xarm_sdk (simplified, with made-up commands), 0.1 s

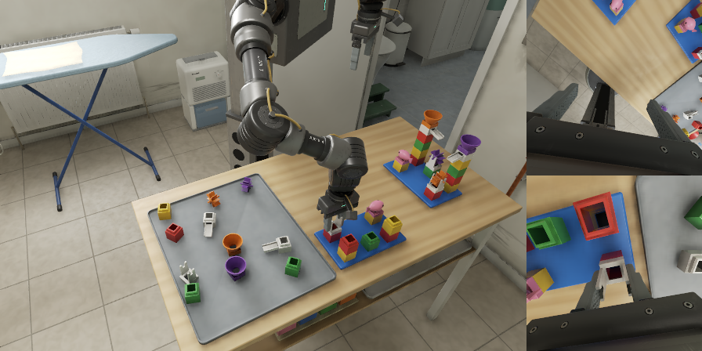R 447 -404 75, 0 0 -100, -52 -85 0, 38. L 316 -11 412, 0 0 -100, 0 -100 0, 110. Base. Camera 656 -1144 953, -39 62 -68, 85 53 1
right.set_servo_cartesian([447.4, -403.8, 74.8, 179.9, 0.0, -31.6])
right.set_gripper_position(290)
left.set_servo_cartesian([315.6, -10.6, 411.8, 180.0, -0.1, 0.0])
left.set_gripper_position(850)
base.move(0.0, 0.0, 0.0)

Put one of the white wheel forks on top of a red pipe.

right.set_servo_cartesian([447.6, -404.0, 72.5, 180.0, 0.2, -31.7])
right.set_gripper_position(225)
left.set_servo_cartesian([316.8, -11.6, 411.5, 180.0, 0.0, 0.0])
